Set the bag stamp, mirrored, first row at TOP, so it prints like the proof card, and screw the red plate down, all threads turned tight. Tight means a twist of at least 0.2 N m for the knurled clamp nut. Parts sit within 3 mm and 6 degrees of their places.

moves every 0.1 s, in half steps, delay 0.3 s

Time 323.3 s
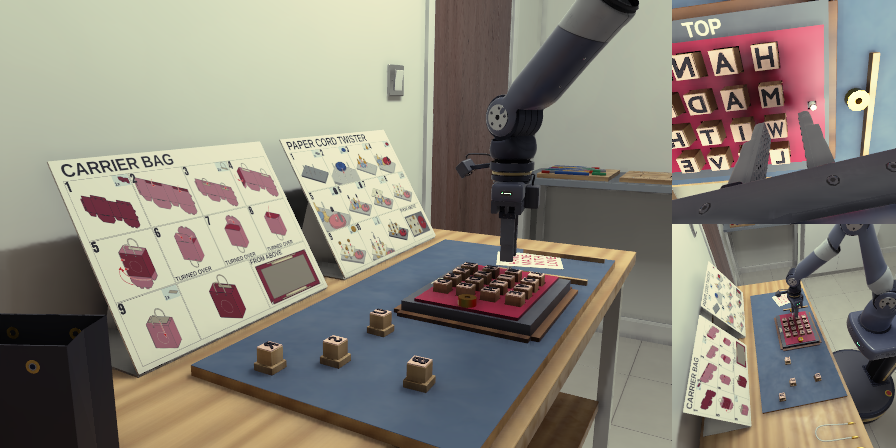C512 R572565491500600500531500595031e601441445

R531520543500402500500
R529536539501412501500
R522542529501432501500
R514534517500458500500
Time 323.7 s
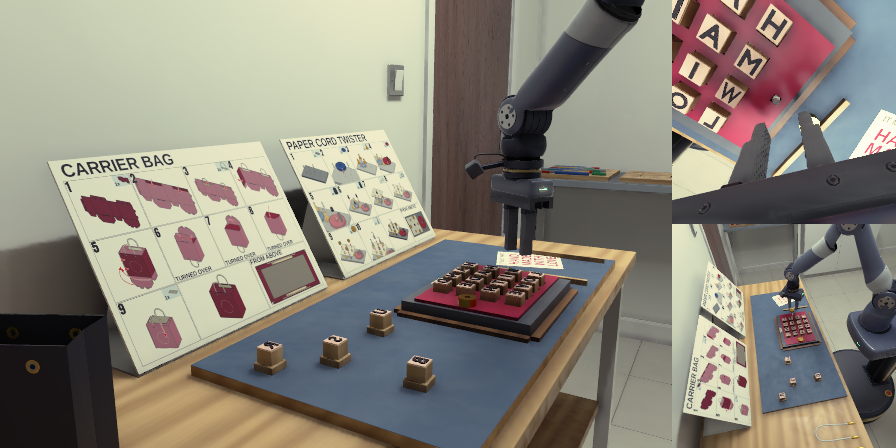C512 R580565502500600500457500590031e604443451

R507520507501478499500
hold
hold
hold
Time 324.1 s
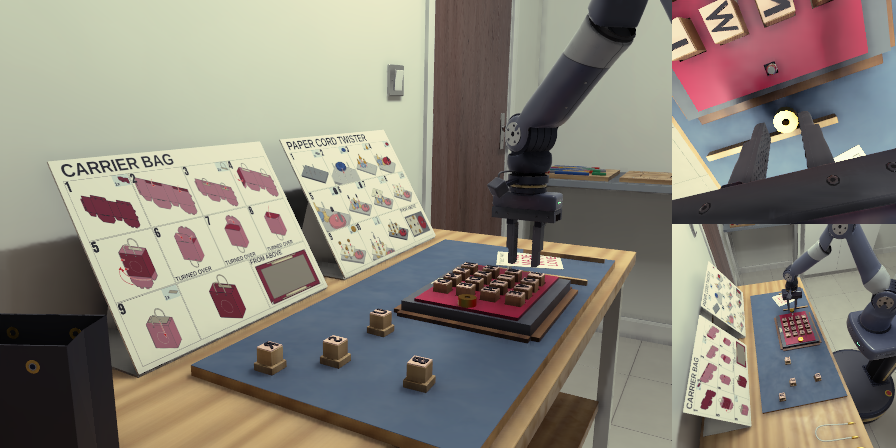C512 R584572508499600499420500560031e605449459

hold
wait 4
R501506499500500500506
R501514499
R500520500
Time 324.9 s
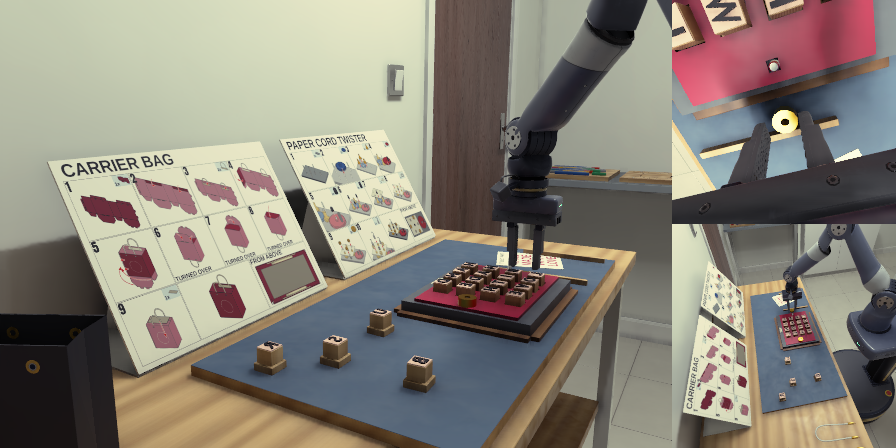C512 R585574509500600500416500555031e605450459

R500518500
R500514500
R501508499
hold
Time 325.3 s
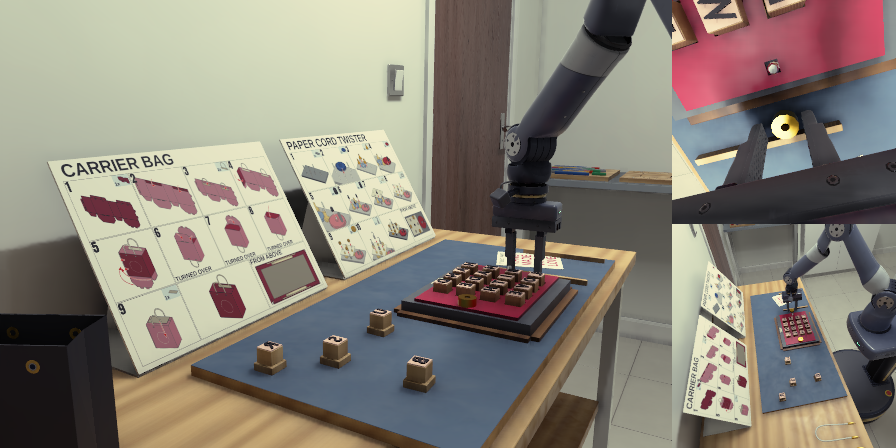C512 R585577509500600500416500555037e604451461

hold
hold
R500498500500500500463
hold
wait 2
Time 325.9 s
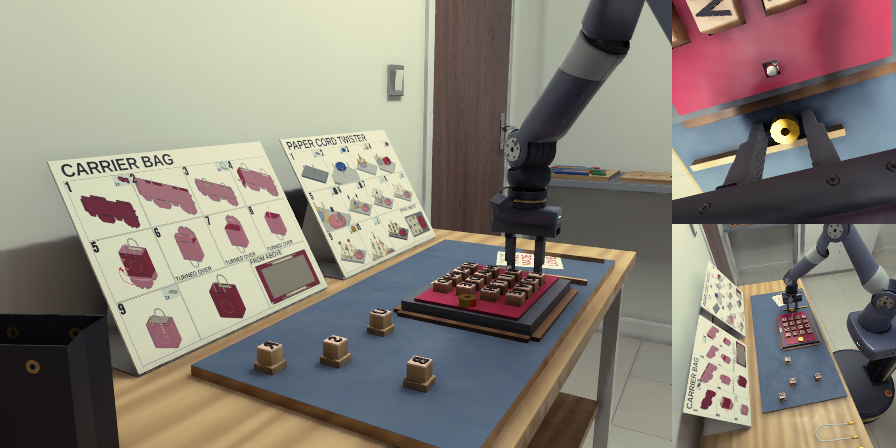C512 R585579509500600500416500555037e604452462

hold
hold
R500492497
R499476496500496500500
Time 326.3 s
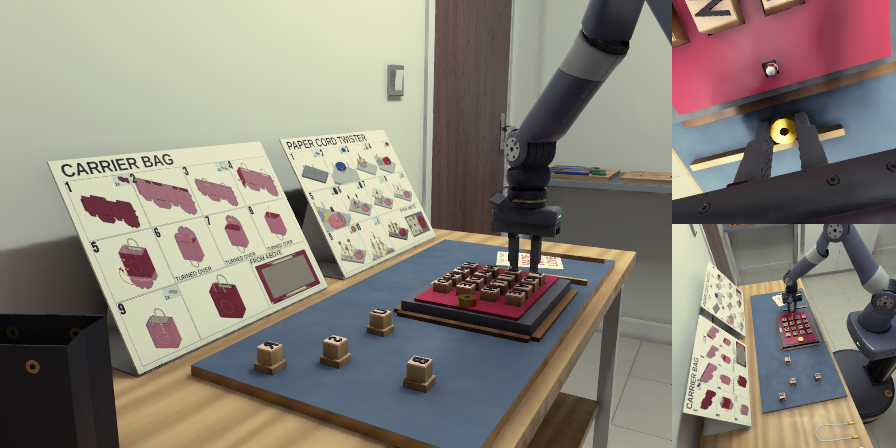C512 R585579509500600500416500555024e604452462

R491456489499478501500
R480434475499452501500
R471436464500430500500
R465462455500416500500
R468492461499424501500
